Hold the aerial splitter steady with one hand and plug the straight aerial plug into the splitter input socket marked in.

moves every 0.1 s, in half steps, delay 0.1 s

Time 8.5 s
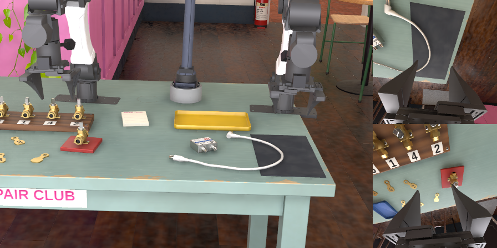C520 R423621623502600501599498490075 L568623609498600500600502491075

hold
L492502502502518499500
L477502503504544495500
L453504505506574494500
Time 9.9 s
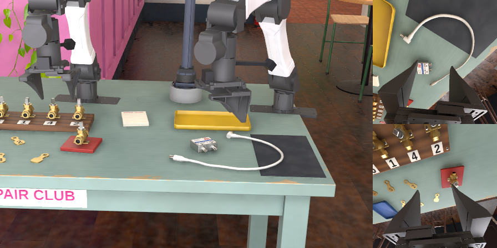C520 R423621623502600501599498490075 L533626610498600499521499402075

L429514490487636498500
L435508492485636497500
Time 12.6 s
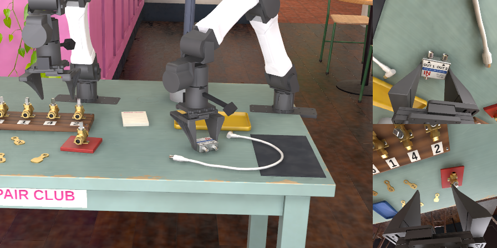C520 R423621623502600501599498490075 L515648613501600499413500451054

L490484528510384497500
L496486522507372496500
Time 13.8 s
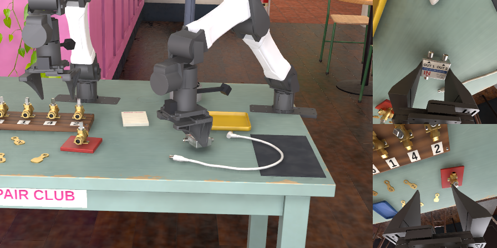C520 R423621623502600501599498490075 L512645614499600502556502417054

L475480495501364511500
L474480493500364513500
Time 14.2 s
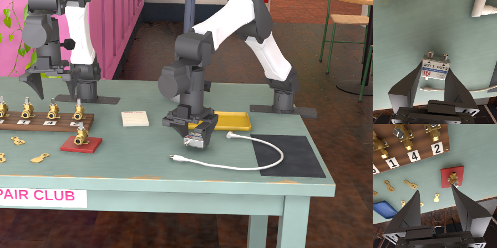C520 R423621623502600501599498490075 L511645613497600501593503463054

L472472485499362514500
L469468480497362515500
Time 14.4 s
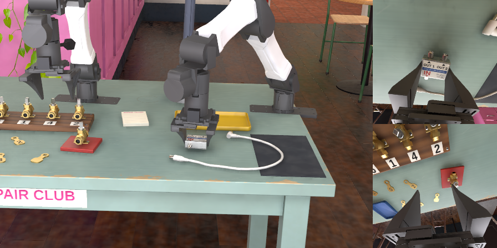C520 R423621623502600501599498490075 L510646614497600502600503492054

L469468476497362515500
L474476476497366515500
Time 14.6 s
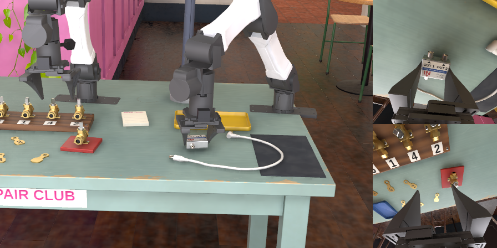C520 R423621623502600501599498490075 L510645614496600501598503521054

L480484479498372513500
L484490486496386509500
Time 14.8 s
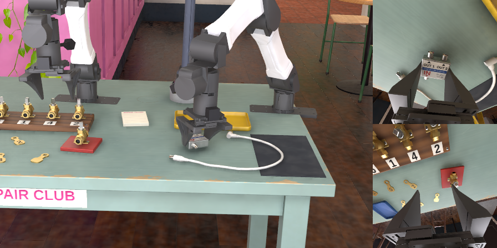C520 R423621623502600501599498490075 L509645613496600500587504548054

L484492491492400506500
L485490490491422505500
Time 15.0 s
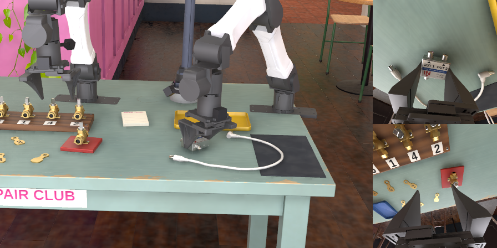C520 R423621623502600501599498490075 L509647614496600501569502572054

L487486489488440504500
L490486485
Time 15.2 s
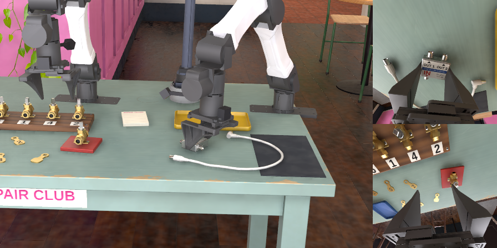C520 R423621623502600501599498490075 L509647615496600500557502582054

hold
hold
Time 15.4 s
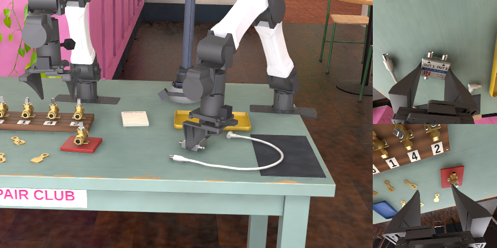C520 R423621623502600501599498490075 L508647615496600500552502585054

hold
L495486487490494503500
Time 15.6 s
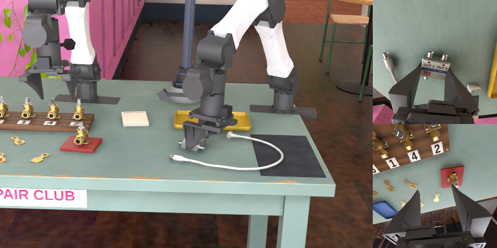C520 R423621623502600501599498490075 L508647614496600499549503587054

hold
hold
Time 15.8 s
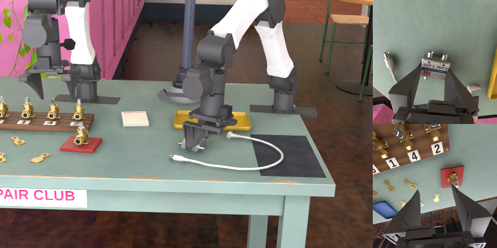C520 R423621623502600501599498490075 L508647614496600499549503587054

L497484490490496503521
hold
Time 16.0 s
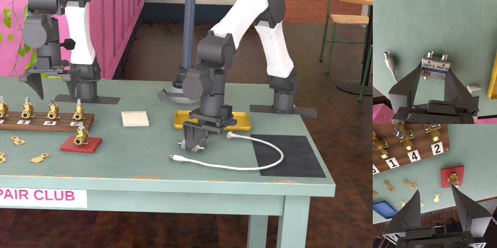C520 R423621623502600501599498490075 L508647614496600499549503587054

hold
L498484492491498500500
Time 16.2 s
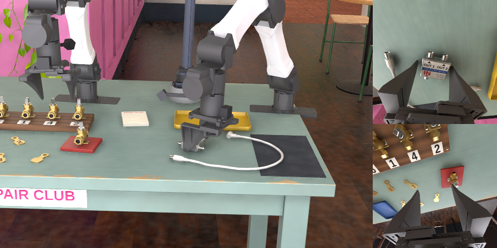C520 R423621623502600501599498490075 L508647614496600499548503588075

L499480494
L503462501495500498500
R501500497 L506440508499502498500
R505500488494504497500 L504416512502504504500
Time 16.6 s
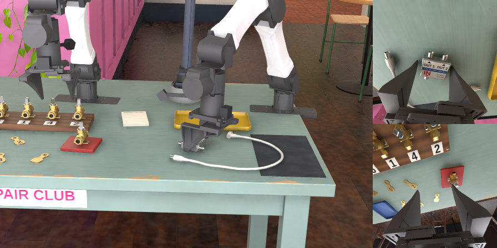C520 R423621623502600501599498490075 L508647614496600499548503588075

R515500476488504495500 L496398509507506512500
R542494476482500491500 L490412503512504519500
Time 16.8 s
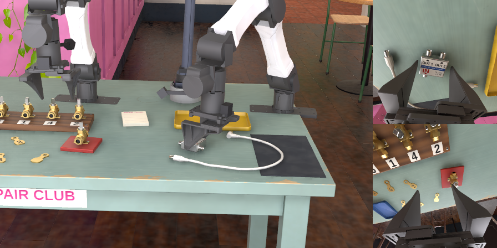C520 R423621623502600500599498490075 L509644615497600501548501588075

R573488480474492489500 L487438500521502523500
R615486487467480486500 L488460490525498525500
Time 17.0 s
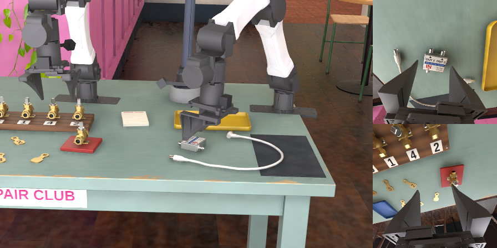C520 R425622621503600497600497491075 L507637614491600502549503587075

R652482497464468483500 L489476479527494529460
R671478498460460480500 L484494470528494528460
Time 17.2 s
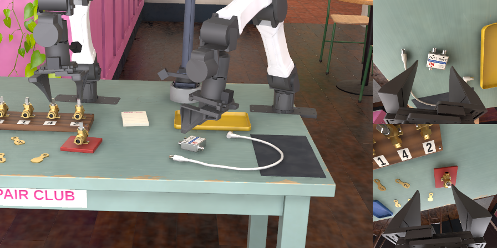C520 R434622622505600493600495499075 L506634611485599504547503588075

R675480493459456479500 L481506465528494528460
R674486487457450478500 L477510460527494529481
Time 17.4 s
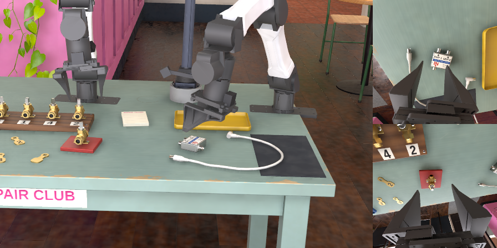C520 R447621623510598486599491512075 L505634608479597509545502589035

R672490484456444476500 L476510458525494530500
R677492479451438476500 L475512457523494531500
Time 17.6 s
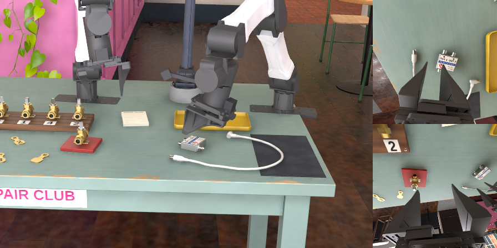C520 R459621623516597480596489526075 L504635603473595512543501590034

R679498475450434474500 L475518457522494529500
R680520473450428474500 L476522458519496528500
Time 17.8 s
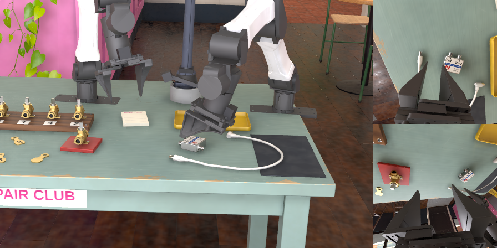C520 R471622623524594475591488541075 L502635599466593514541501591034

R679544471453424475500 L479524464518496525500
R668554472453420475500 L482524466512498523500
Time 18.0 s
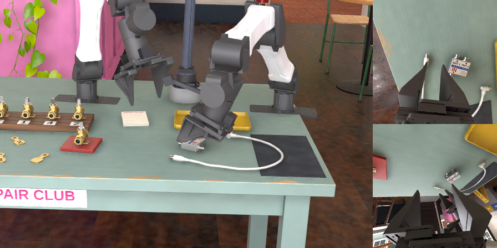C520 R483624623533590471582489556075 L500637595461591516540501592034

R655560472453418475500 L485520467506498520500
R626568477459426479500 L490514476
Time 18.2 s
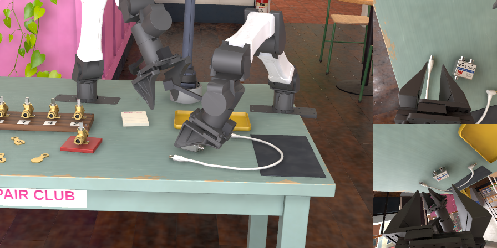C520 R492626622540586469573490568075 L499638593458589516540502592034

R596564481464436483500 L493508486
R579546470469452485500 L494504492502500508500
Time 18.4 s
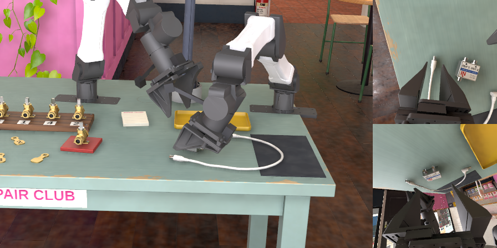C520 R500631621549582469561493579075 L499639592455588516539503592034

R570526461475466486500
R557512463480478488500
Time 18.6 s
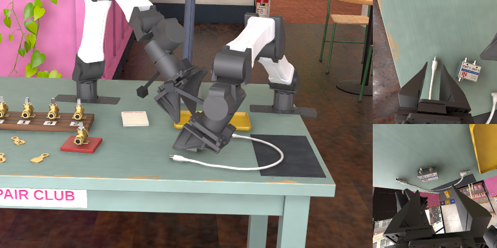C520 R504634620554579470552497585075 L499638591455588516539503592034

R542506473 L498508496
hold
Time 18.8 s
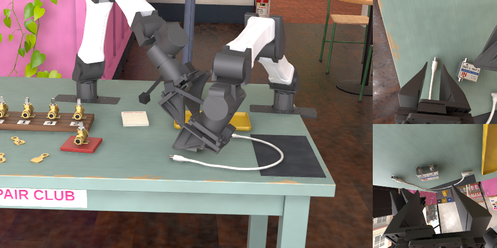C520 R506636618556577469549499587075 L498638591454587516539503592034

hold
hold
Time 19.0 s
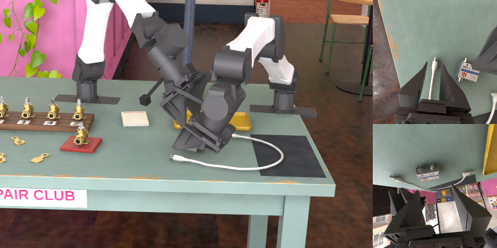C520 R507636617557576469549500587075 L498638591454587516539503592034

hold
hold
R517500473497500490500 L488518499500504504500
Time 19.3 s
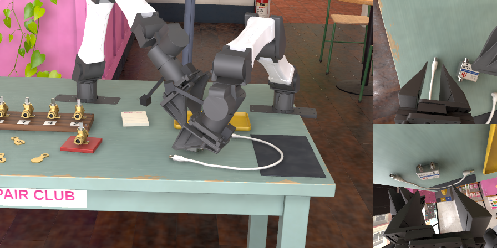C520 R507636617557576468548500588075 L498638591454587516539503592034

R510510459499508489500 L480528501497506504500
R499542464504510491500 L480540504499508503500
R492572477509510495500 L482554505502508504500
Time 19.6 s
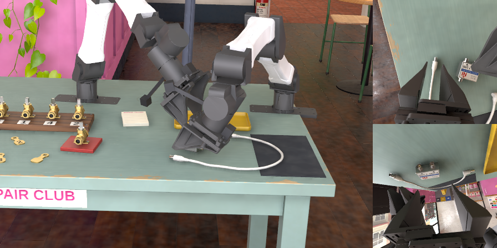C520 R507636616558575468549500587075 L498638592454587516539503592034

R495584491511508499500 L486564507505508502500
R502588508510504502500 L488568511507506501500
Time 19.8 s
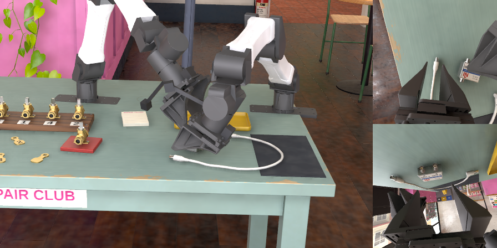C520 R507639613557575467551499586075 L497640591454587516540505591034

R502584517509502504500 L488562511507506501500
R501568515 L488550511
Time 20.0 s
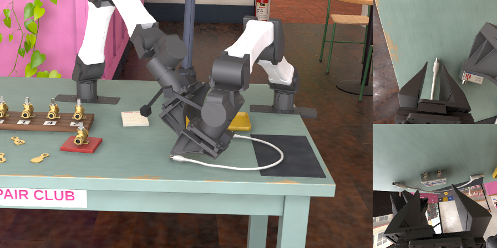C520 R506643613557576467552498586075 L497642591454587517541503591034

R500548509 L489540510
hold
